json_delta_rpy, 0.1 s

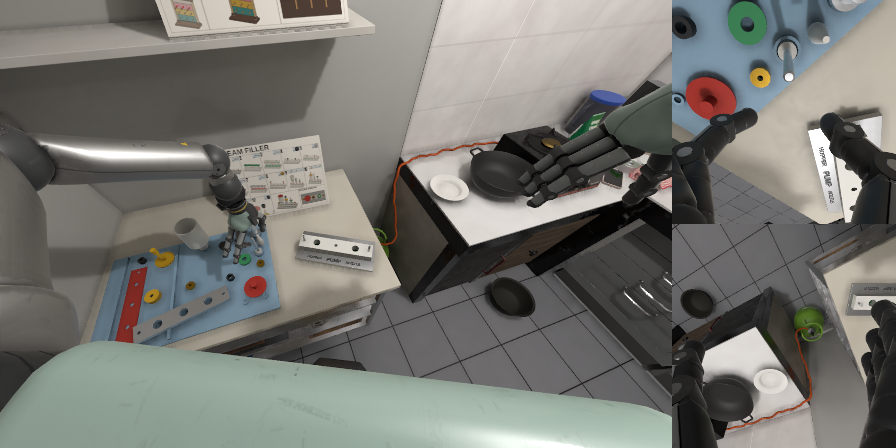R 409 -343 1361, 0 0 -100, 0 100 0, 126, tips 0 -75 145, 23 74 147, 0 74 147, -23 74 147. L 521 327 968, -1 -3 -100, 91 -42 0, 50, tips 0 39 145, 23 -103 129, 0 -29 147, -23 -102 129. Base. Camera 129 8 1604, 60 6 -80, 10 -99 0

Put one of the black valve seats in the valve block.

{"right": {"position": {"x": -0.1, "y": 0.4, "z": 0.1}}, "left": {"position": {"x": -1.8, "y": 8.7, "z": 3.5}, "rotation": {"roll": 0.1, "pitch": -0.1, "yaw": -0.8}, "grip": 0.32, "thumb": {"thumb_x": 0.0, "thumb_y": 5.5, "thumb_z": 0.0}, "middle": {"middle_x": 0.0, "middle_y": 5.1, "middle_z": -1.0}, "ring": {"ring_x": 0.0, "ring_y": 0.1, "ring_z": 1.1}}}
